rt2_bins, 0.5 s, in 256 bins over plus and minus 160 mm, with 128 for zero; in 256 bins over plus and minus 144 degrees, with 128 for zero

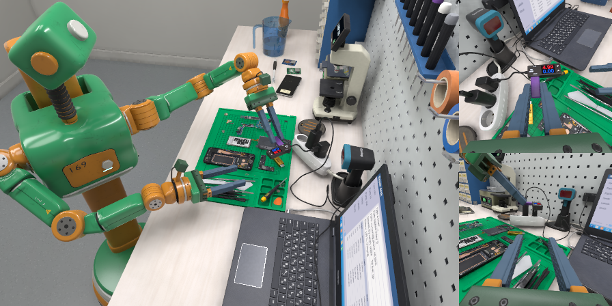R 337 325 841, 18 98 -10, 98 -18 0, 46. L 318 472 892, 74 -5 -68, -8 -100 -2, 16. Camera 833 9 1514, -61 36 -70, 54 84 -3

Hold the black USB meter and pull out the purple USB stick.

0 131 141 127 128 128 128 108 122 99 114 128 128 126 254
